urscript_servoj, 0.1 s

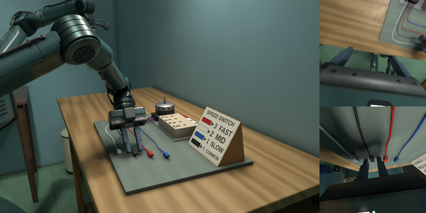R joints 117 4 -132 86 -73 94 -24, 471 -155 32, -1 -65 -76, 100 0 -1, 24. L joints 147 45 -123 94 128 -99 41, 420 254 256, 0 0 -100, 0 -100 0, 110. Torso joints 242. Base. Camera 284 -840 354, 35 90 -27, 93 -38 -3
servoj([2.0370, 0.0734, -2.3105, 1.5054, -1.2673, 1.6327, -0.4233]) # right
rq_move(198) # right
servoj([2.5575, 0.7786, -2.1393, 1.6393, 2.2319, -1.7273, 0.7141]) # left
rq_move(0) # left
set_torso([0.242])
set_base([0.000, 0.000, 0.0000])

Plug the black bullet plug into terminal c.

servoj([2.0010, 0.0899, -2.2812, 1.5025, -1.3046, 1.6523, -0.4081]) # right
servoj([2.5560, 0.7802, -2.1405, 1.6425, 2.2303, -1.7243, 0.7151]) # left
set_torso([0.243])
